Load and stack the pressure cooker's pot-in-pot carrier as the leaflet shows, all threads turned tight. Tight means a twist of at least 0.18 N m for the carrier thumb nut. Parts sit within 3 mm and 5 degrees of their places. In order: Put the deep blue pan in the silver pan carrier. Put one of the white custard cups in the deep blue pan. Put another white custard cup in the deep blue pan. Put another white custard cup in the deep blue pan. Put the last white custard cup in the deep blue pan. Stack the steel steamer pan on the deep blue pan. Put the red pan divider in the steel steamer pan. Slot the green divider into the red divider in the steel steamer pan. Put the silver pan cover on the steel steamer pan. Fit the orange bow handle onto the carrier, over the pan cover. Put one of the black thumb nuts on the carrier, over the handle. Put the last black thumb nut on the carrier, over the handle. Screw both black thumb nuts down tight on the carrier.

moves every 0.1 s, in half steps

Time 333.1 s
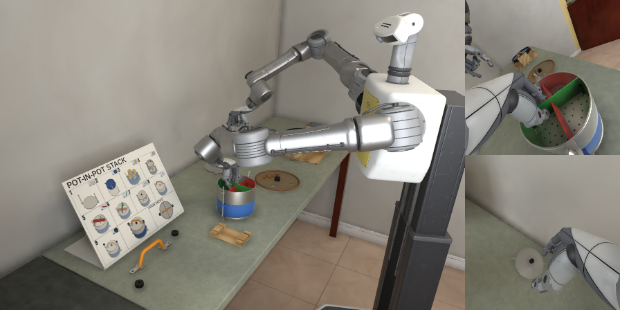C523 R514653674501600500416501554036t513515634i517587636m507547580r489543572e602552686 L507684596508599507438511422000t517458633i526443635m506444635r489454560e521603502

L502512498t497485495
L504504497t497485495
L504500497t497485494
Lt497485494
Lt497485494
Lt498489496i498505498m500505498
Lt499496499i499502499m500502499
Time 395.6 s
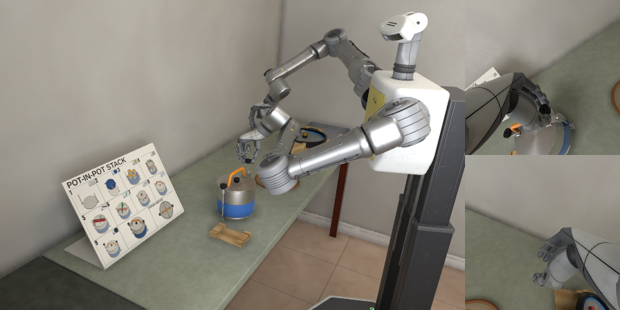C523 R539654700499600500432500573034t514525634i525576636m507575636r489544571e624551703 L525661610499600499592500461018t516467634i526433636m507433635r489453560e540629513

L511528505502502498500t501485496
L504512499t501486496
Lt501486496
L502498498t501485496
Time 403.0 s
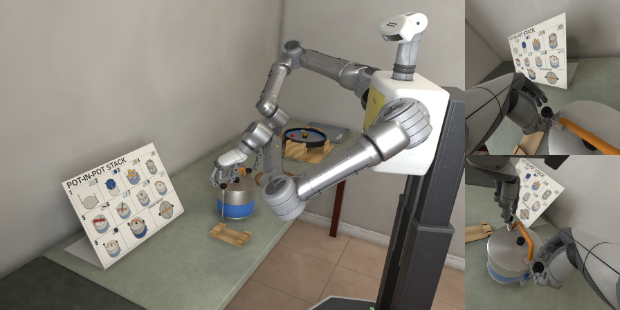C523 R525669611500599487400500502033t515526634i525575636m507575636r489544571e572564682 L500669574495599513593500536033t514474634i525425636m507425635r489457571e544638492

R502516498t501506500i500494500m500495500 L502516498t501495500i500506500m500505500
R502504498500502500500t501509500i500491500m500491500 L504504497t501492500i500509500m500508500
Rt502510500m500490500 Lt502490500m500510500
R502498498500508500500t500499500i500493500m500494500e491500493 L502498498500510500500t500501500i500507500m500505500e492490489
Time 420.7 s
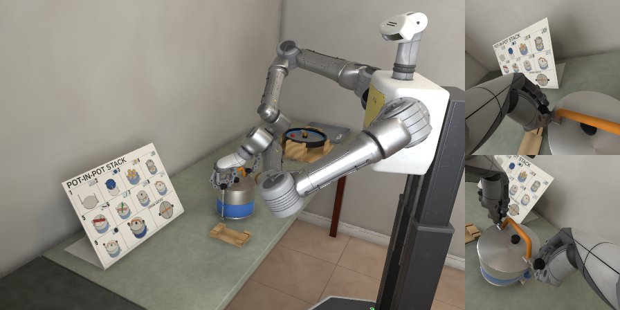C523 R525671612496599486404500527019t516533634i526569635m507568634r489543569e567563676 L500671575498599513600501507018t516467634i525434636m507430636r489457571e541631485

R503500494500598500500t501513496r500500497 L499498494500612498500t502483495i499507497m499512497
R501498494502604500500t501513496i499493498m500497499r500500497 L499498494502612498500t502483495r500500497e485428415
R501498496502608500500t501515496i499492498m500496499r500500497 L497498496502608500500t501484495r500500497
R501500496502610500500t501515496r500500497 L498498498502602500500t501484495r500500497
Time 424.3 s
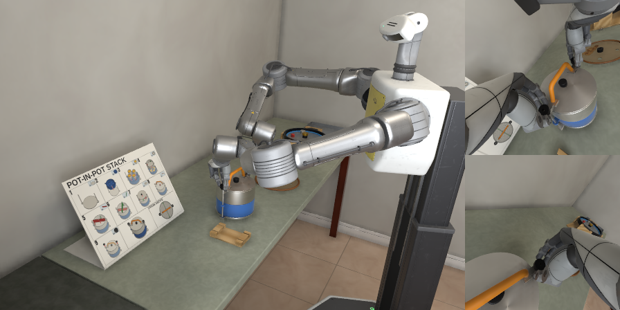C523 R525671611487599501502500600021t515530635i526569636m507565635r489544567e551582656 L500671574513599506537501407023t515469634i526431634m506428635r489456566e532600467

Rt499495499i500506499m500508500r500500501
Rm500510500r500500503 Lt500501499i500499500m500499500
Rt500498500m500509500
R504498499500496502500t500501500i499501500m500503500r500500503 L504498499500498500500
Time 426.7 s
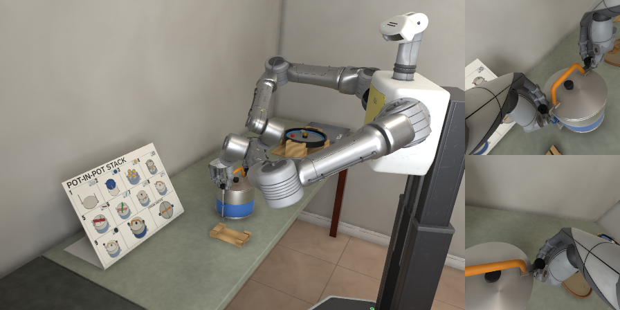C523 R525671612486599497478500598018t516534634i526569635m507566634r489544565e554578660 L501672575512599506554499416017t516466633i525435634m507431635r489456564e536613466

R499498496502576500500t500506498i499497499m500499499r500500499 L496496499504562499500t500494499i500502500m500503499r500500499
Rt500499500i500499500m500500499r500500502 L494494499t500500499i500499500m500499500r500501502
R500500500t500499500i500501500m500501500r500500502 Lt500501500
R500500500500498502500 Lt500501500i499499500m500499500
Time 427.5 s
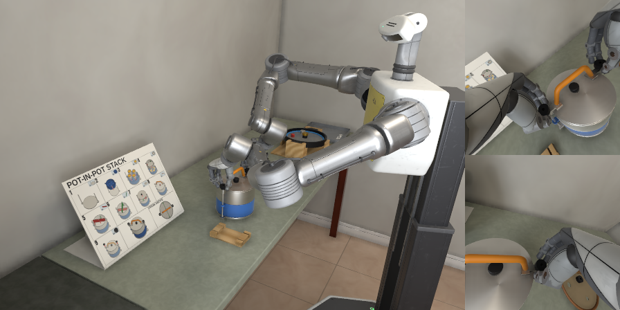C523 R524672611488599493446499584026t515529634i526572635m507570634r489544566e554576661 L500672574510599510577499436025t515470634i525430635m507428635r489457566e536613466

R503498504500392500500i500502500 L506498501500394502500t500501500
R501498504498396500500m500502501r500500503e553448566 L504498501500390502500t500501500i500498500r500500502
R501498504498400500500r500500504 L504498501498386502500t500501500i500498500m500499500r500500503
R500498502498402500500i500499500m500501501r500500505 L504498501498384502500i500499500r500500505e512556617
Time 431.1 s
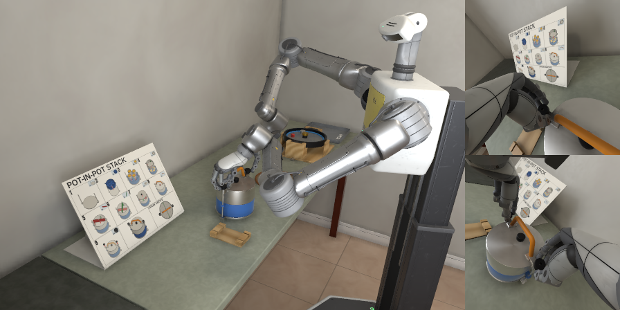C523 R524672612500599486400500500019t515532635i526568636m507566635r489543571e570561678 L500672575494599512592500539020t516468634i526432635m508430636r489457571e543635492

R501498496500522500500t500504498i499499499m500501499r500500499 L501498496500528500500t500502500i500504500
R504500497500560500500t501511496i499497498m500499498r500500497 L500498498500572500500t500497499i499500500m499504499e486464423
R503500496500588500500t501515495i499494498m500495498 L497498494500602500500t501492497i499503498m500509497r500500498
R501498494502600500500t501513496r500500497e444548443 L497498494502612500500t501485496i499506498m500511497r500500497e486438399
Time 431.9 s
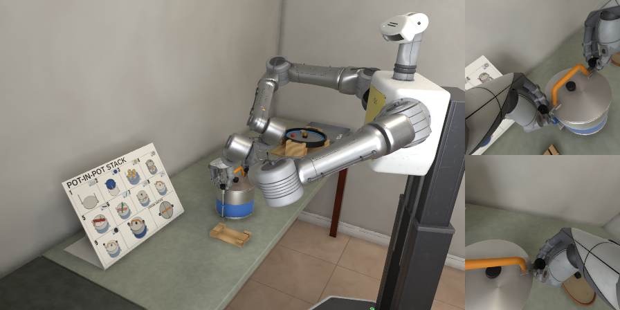C523 R525672612487599496471500596017t516533633i526568635m507565634r489543565e555578662 L500672575511599507560499420017t516467634i525435635m507431636r489457566e536612467

R499498496502590500500t500508498i499496499m500498499r500500499 L494496499504574499500t501492498i500502499m500505498r500500499
R499498496500548500500t500501500i500499500m500499500r500500502 L494496499504536499500t500499500i500501500m500501500r500500502
Rt500499500i500501500m500501500 Lt500501500i500499500m500499500
Rt500499500
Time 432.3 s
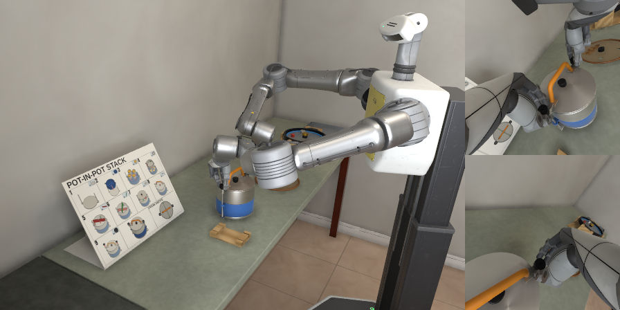C523 R524672611486599500501500600020t515531634i526570635m506566634r489544566e552584657 L500671575512599505538500408020t515469634i526434635m507430636r489457567e532601468

R500500500500478500500i500501500m500501500 L501500496500482500500t500500499i500499500m500499500
R498500502500436500500t500500499i500502500m500501500 L501500496500448500500t500500499i500499500m500498500
R501498504500406502500t500498500i500503500m500503500 L504498497500420500500t500503500i499496500m500495500
R503496504500394502500m500503500e531440548 L506498499500404500500t499505500i499493500r500500502
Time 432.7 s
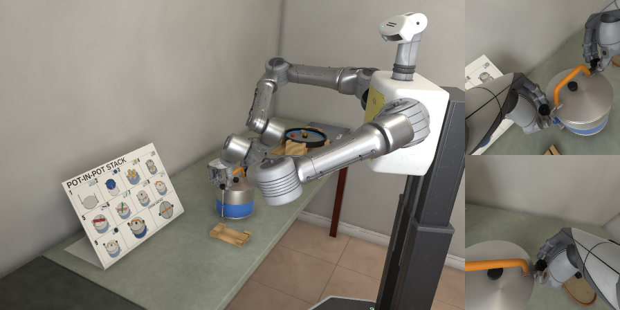C523 R524672612488599493453500588025t515529634i526572635m506569634r489544566e555579662 L499672574510599510573499432026t515471634i525430635m507427636r489457567e536611466

R503498504500392500500t500499500 L506498501500396502500t499503501i499493500r500500503
R501498504500394500500 L506498503500392502500t500501500i500496500r500500503
R501498504500398500500i500501500m500502500r500500501 L504500503498390502500i501500500m500500499e510566591
R501496504500400500500t500499500m500503501r500500503 L504500503498386502500r500500501
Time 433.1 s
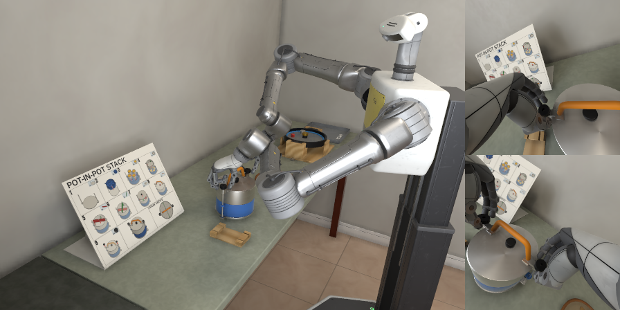C523 R524672612496599488404500529027t515529634i526573635m506571634r489544567e564567674 L499671574500599514600500505031t515473634i526426635m507426635r489457571e540628478

R500496502498418500500t500501500i500498500m500500501r500500505 L506498501498402502500t501496500m500504499
R500496502498456500500t501505501i500494500m500495501e520476515 L506500499498446500500t501493500i500504500m500507500
Rt501508501i500491500m500491501 Lt502490500i500508500m500510500
Ri500495500m500497500 L501498496t501491500i500510500m500499500
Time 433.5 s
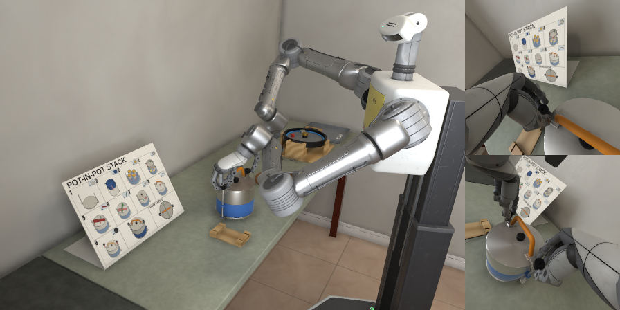C523 R524672612500599487400500500019t515532635i526568636m506566636r489544571e570562679 L500671575495599513592500539020t516467635i526432635m507430636r489457571e542635491

R503498496498518500500t500502498i499500499m500501499r500500499 L502498498498520500500t500500499i499500500m500501499e492484483
R504500497498552500500t500508496i499498498m500500498r500500497 L502500498498562500500t500494497i499499499m500504498r500500499
R503500496500582500500t501513495i499494498m500496498e457544463 L499500496500598500500t501488496i499502498m500509497r500500497e485448401
R503498494502598500500t501512496i499493498m500496498r500500497 L499498494502612500500t501486496i499505498
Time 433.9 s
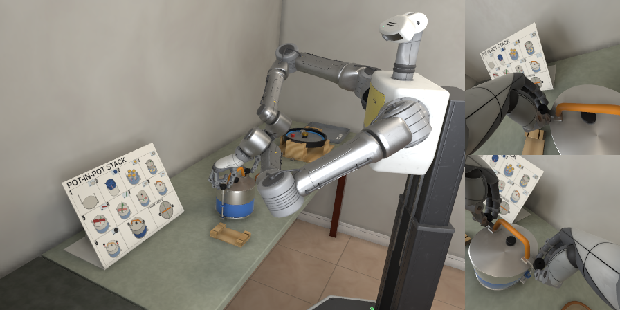C523 R525672612494599487409500542018t516533633i526569635m506565634r489544568e566567676 L500672575501599512599500489018t516466634i525433634m507430635r489457569e540628480

R501498492502604502500t501513497i499492498m500496499r500500497 L497496494502612500500t501486496r500500497
R499498494502608502500t501513497r500500497e444554429 L497498496502608500500t501486496m499508497r500500497e483422436
R499500496502612500500t501514496r500500497 L498498498502604498500t501486496r500500497
R499500494502614500500t501514496r500501497 L496498499502598498500t501486496r500500497
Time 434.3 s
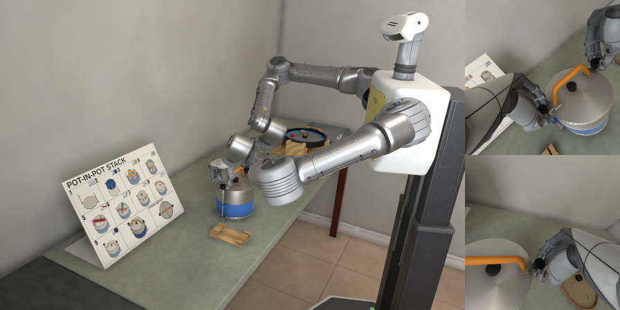C523 R525672612487599495467500594017t516533634i526568635m506564634r489544565e556578663 L500672574510599507562499422018t516466634i525434634m506431635r489457565e536612467

R499500494502598500500t500509498i499495499m500499500r500500499e471542449 L494496501504582499500t500491498i500501500m500505499r500500499
R499500496500556500500t500502500i500499500r500500501 L494494501504544499500t500498500m500501500r500500501
Rt500499500i500500499m500500499 Lt500501500i500499500m500499500r500500502
Rt500499500i500500499m500501500
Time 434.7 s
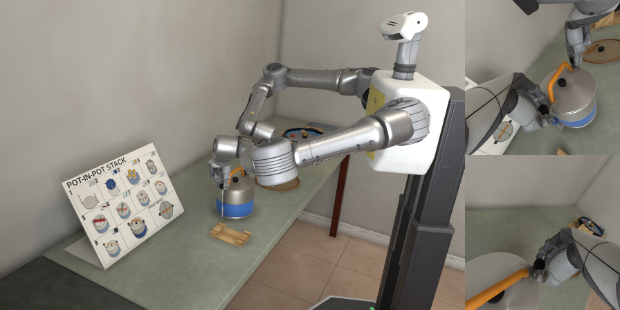C523 R525672612486599500501500600020t515531634i526569635m506565634r489544565e552584657 L500671575513599505538500408021t515468634i525433634m506430635r489457566e532599468

Rt500499500i500501500r500500501 L500498498i500499500m500499500
R498498500i500502500m500502500 Lt500500499i500499500m500498500
Rt500497499i500504500m500504500 Lt500501499i500497500m500497500
Ri500503500m500504500
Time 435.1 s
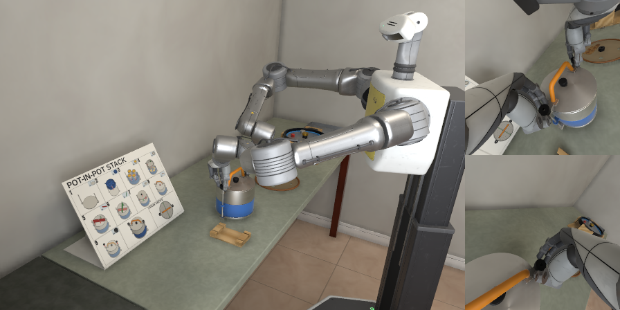C523 R524672612486599500501500600025t515529634i526572635m506568634r489544566e552584657 L499672574513599505539500408025t515470633i525430634m506427635r489457566e532599468

Rm500503500 Lt500501500
R502498500500486500500t500499500m500503500r500500501 L504498501500490500500i499500500
R502498502500442500500t500500501m500503501r500499503 L506500499500454500500i500501500e518560487
R500498502502404500500t500499501m500503501r500499504e519450534 L506500499500420500500
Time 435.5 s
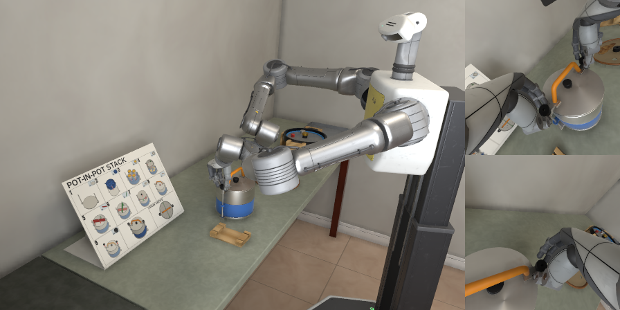C523 R524672612487599496473500596029t515528634i526573635m506572634r489543568e553581658 L499672574512599507558499419026t515471634i525430634m506427635r489457566e533604466

R502496502500390500500r500500504 L506498499502404502500t500499500
R503496504500390500500i500501501 L504498499500398502500t500501500i500498500r500500502
R501496506500394500500e549448564 L504498501500392502500i500497501r500500504
R501498504498398500500r500500501 L506500503498388502500t500502500m501499500
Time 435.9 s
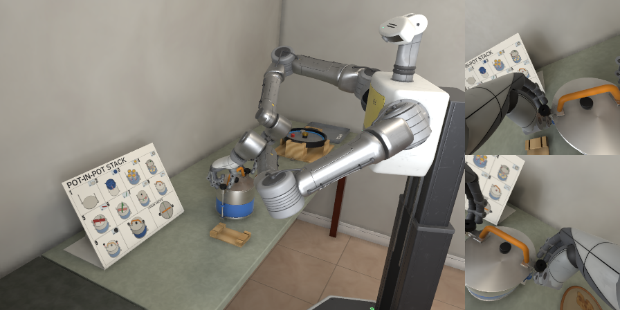C523 R524671612494599489412500547031t515527634i526574636m506573635r489544571e561569670 L499671574503599515598500482028t515472634i525428635m506427635r489457569e539624472

R500498502498402500500e552452554 L504500501498384502500t500501501i501498501
R500500502498414500500t500502500i499496499m501499500 L506502501498398500500t500499500i501501500m500502500r500500502
R500496502498452502500t501505500i499492499m501495500 L506500501498442500500t501495500i500504500m500506500r500500501
R500496500t501509501i500490500m500492501 Lt501492500i500508500m500509500
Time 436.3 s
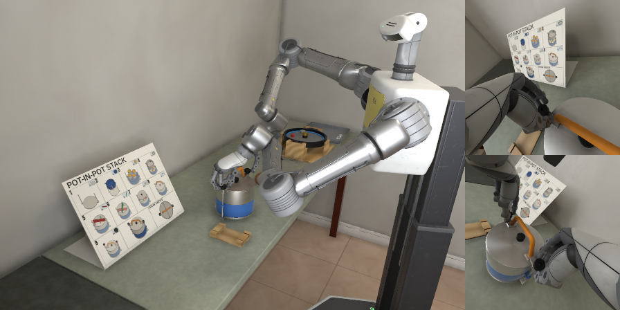C523 R524672612499599486400499500023t515530634i525569635m507571635r489543571e570561678 L500672575495599514592500538024t515469634i526430635m507429635r489457571e542634491

Rt502510500i500496500m500490500 Lt502490500i500510500m500501500
R501500496500514498500t500501499i500500499m500501499 L501500496498514500500t500499499i500499499m500501499
R504500497500548498500t500507496i499498498m500502498r500500498e478524483 L500500498498556500500t500494498i499499499m499503498r500500497
R503500496500580500500t501513495i499494497m499499497r500500497 L499500496500596500500t501489496i498502498m499507497
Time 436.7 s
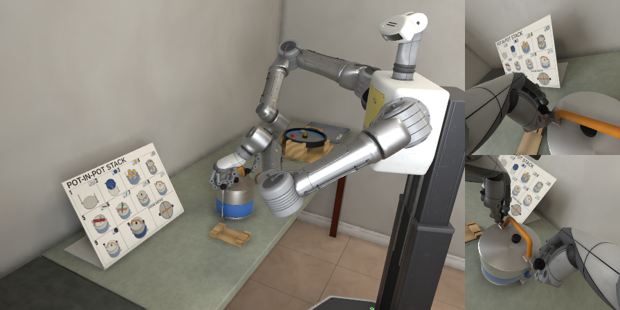C523 R524672613497599486403500523020t516532633i526569635m507568634r489543570e568563677 L500672575498599513599501512020t516467634i525432635m506430635r489457570e541632486

R501498494500596502500t501513496m499496498r500500497e446548447 L499498494502610500500t501488497i499504499r500500497e486440395
R501498494500604502500t501513496i499493498m500496499r500500497 L497498494502612500500t501487496i500505499m500507498r500500497
R499498494502608500500t501513497r500500497 L497498496502608500500t501487496i500505499r500500497
R499498494502612500500t501513497r500500497 L496498499502604498500t501487496r500500497
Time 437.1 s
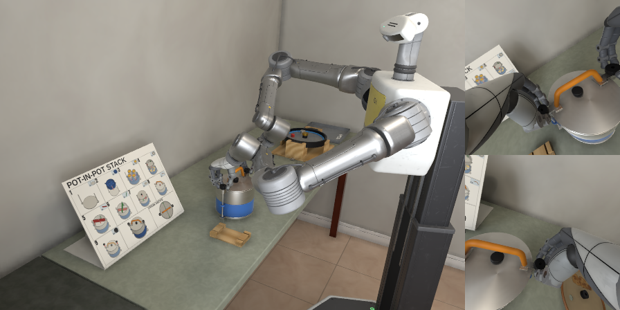C523 R524672612488599492446500584018t516533633i526568635m507565633r489544566e558574666 L500672575508599509577500436018t516466633i525434634m506431635r489457566e538618468

R499500494502610500500t501513497r500500497 L496498501502596498500t500487496r500499497e466396490
R499500496502602500500t500510498i499494499 L496496501504584499500t500490497i499503499m500505498r500500498
R498498498500564500500t500503499i500498499m500499499r500500501 L496496499504550499500t500496499i500501500m500501500r500500501
Rt500499500i500500499m500500499 Lt500499500i500499500m500499500
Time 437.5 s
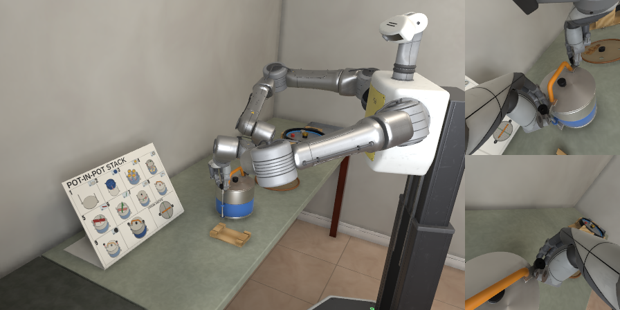C523 R524672612486599500501500600019t516533634i526569635m507566633r489543565e552584657 L500672575513599506538500408019t516467634i526434635m506431635r489456564e532600468

Rt500499500m500501500 Lt500501500m500499500
R500500498500492500500t500499500i500501500 L500498500500494500500i500499500m500499500
R500498500500452500500m500501500 L502500500500462500500i500499500m500498500e517552490
R500498502500410502500t500498499i500503500m500503500 L504500499500426500500t500501500i500497500m500497500
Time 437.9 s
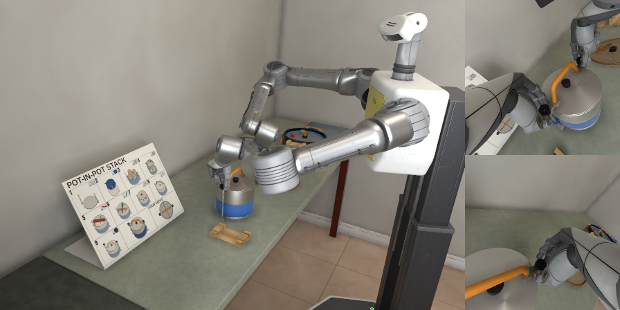C523 R524672612487599497477500597022t515531634i526570635m506568633r489544566e553582658 L499672574512599507555500416023t515470634i526432635m506429635r489456565e533604466

R500498502500392502500i500502500e528444547 L506498497500404502500t500501500
R502498502500390500500 L506496499500398502500
R503496504500394500500t500499500 L504498501500394502500t500501500i500498500r500500502
R501496504500398500500e553450562 L504500503500390502500t500502500i500497500m500499500r500500504
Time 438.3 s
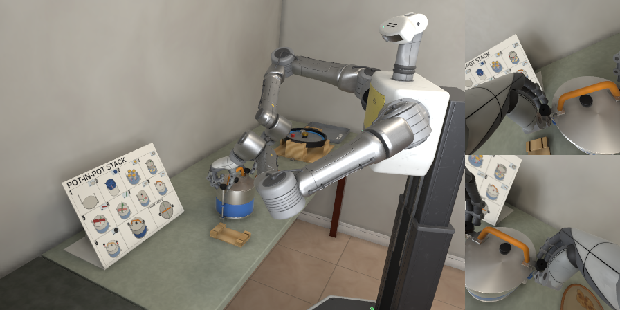C523 R524672612493599489413499550026t515529633i526572635m507570633r489544566e561571670 L499672574503599514597500478027t515471634i526429635m506427635r489456566e539624471

R499498504498402500500m500499500 L504500503498386502500r500500504
R500498502498410500500t500499501i499501501m500502502r500500506 L506498501498392502500t500499501i500500501m501500501r500500504e512550617
R500498502498446500500t500503501i499497501m500499502 L506500501498432500500t501495501i500505501m501504501
R500496500498482500500t501506501i500493501m500495502r500500504 Lt501491500i500508500m500508500
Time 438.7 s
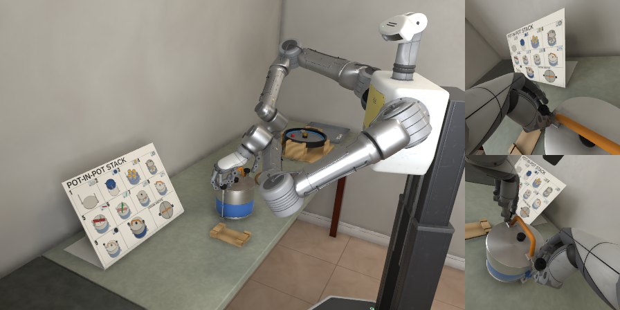C523 R524672612500599486400500500025t515530634i525571636m507570635r489543571e570562678 L500672575495599514592500538023t515469635i526430636m507429636r489456571e542634490

Rt502510500i500490500m500491500 L501498496498496500500t501494500i500506500m500510500
R501498496500510500500t501504500i500500499m500495500 L501498496498508500500t500499500i500506500m500500499
R504500497500542500500t500504499i499497499m500498499e480520485 L502498498498548500500t501495499i500501500m500502499
R504500497500576500500t501510497i499495498m500496497r500500498 L502500498500590500500t501489497i499503499m500505498r500500498
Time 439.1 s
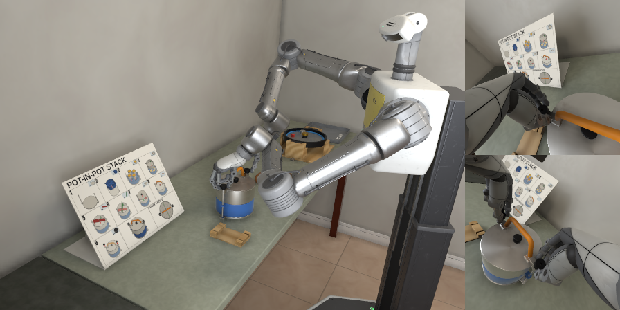C523 R524672612497599486402500520020t516532635i526569636m507568636r489543571e569563678 L500672575498599513599500515019t516467635i526435636m507430636r489456571e541632487

R503500494500596500500t501515495i499490497m500493496r500500497 L499500494502608500500t502484495i499505498m499509497r500500497e488444393
R503500494500602500500t501516495r500500497 L499498492502610500500t502482494i499506497m499510496r500500497
R503498496502608500500t501516495i498490497m500492497r500500497e445554433 L497498494502610500500t502483495r500500497
R501500496502612500500t501516495i498491498r500500497 L496498497502606500500t501483495i499505498r500500497
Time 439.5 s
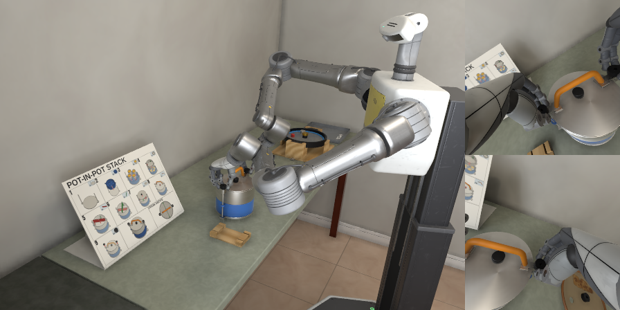C523 R524672612488599492443500582018t516533634i526567635m507566635r489543567e559574667 L500672575508599510579500439016t516466634i526436634m506431635r489456567e538619469

R501498494502612500500t501516495r500500497 L496496497502598498500t501484495r500500497
R501498496502608500500t501514496i499494498m499494498e466542442 L496496499502590498500t501487496i499504499m500507498
R502500498502570500500t500505499i500498499m500498499r500500501 L494496501504556499500t500495499i500502500m500503499r500500501
R500498500502528500500t500499500i500501500m501500500 Lt500501500i500499500m500499500e491468507
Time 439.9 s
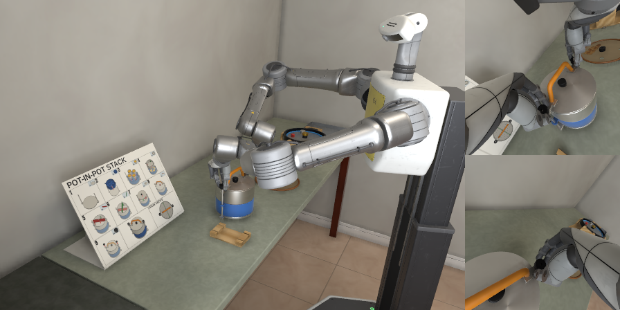C523 R524672612486599501500499600019t515532634i526567635m507567635r489543566e552583656 L500672575513599506538500408018t516467635i526436635m506431635r489456566e532601468

Rm500501500 L500496498502504500500
Ri500501500m500501500 Lm500499500
Rt500501500i500502500m500501500 Lt500500499i500499500m500499500
Rt500499500i500503500m500503500 L500498500t500501500i500498500m500497500
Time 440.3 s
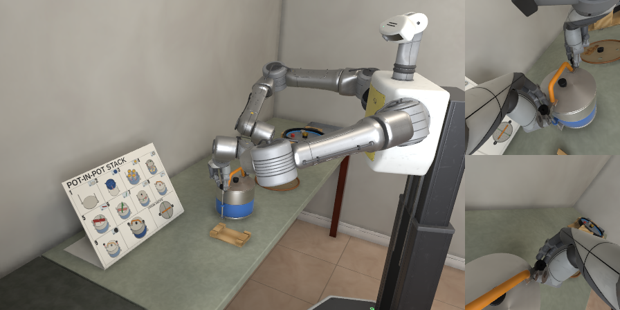C523 R524672612486599501501499600023t515529635i526569636m507568635r489543567e552583656 L499672574513599506538501407022t515469634i526433635m506429636r489456567e532600468

Rt499496500i500505500m500506500r500500502 Lt499505500i500493500m500495500r500500502
Rt499496499r500500503 Lt499505500i499492500m500497500r500500503
Rr500500503 Li500494500r500500503
R504498499500494500500r500500502 L504498499500496500500t500500499r500500503
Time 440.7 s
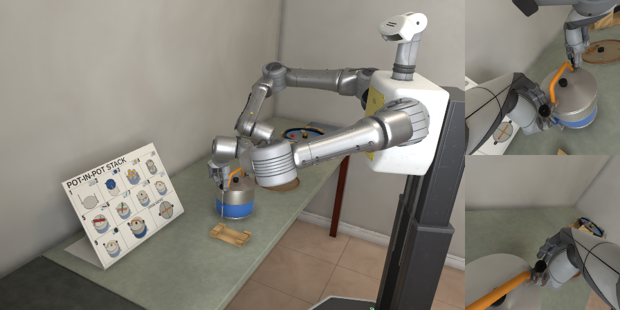C523 R524672612486599501501499600032t514526634i526573636m507574635r489543570e552583656 L499672574513599506538501408033t514474634i526425635m506426636r489456570e532600468

R504500499498458500500t500501500r500500502 L504500499498464500500t500499500i500500501e515550492
R504500499498414500500i499501500 L504500497498428500500i500501500m501500500
R504498501498392500500 L506500497498406500500i500501500
R504496503500390500500e538444555 L506498499500398502500
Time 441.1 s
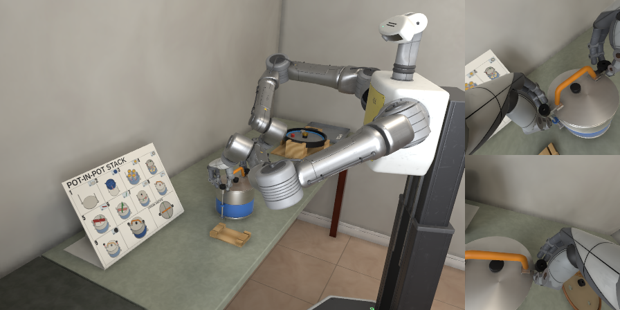C523 R524672611489599492442500581031t515527634i525574636m507574635r489543571e555576663 L499672574509599510580499440031t515473634i526426635m507426635r489456571e536614466

R503498504500392502500 L506500501500394502500
R500498502498396500500 L504500501500390502500
R498498502498400500500e554452555 L504500503498386502500e512564605
R501496504498406500500t500501500i500498500m500498500 L504498503498388502500t500498500i500501500m500502500
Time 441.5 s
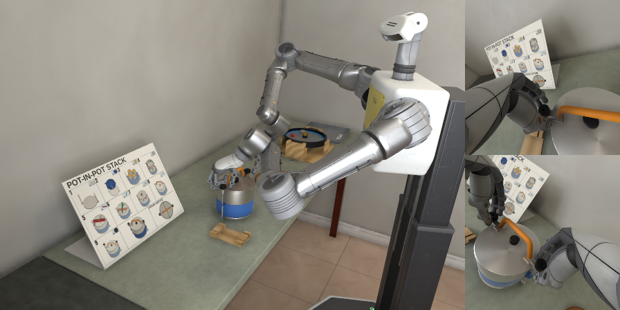C523 R524672611498599487402500518031t515527634i525574636m507574635r489543571e566565675 L499672574498599515599499517031t515473634i526426635m507426635r489456571e541630481

R500496502498440500500t501504500i500495500m500495500 L506498501496426501500t501494500i500504500m500505500
Rt501508500i500491500m500492500 L506500499496472501500t501491500i500508500m500508500
Rt502510500i500490500m500493500 Lt502490500i500510500m500507500
R501498494500506500500t501509501i500499500m500495500 L501500496500506500500t501495500i500505500m500500499
